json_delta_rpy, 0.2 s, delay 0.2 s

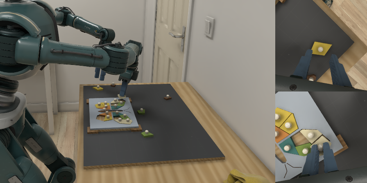R 412 119 68, -19 8 -98, 33 94 1, 11. L 316 308 77, -18 -11 -98, -52 86 0, 36. Base. Camera 281 -1110 571, 15 92 -37, 99 -14 4

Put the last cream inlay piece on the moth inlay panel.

{"right": {"position": {"x": -0.2, "y": 0.0, "z": -4.8}, "rotation": {"roll": 0.4, "pitch": -1.0, "yaw": 0.0}, "grip": 0.00}, "left": {"position": {"x": -0.4, "y": -1.1, "z": -6.7}, "grip": 0.22}}
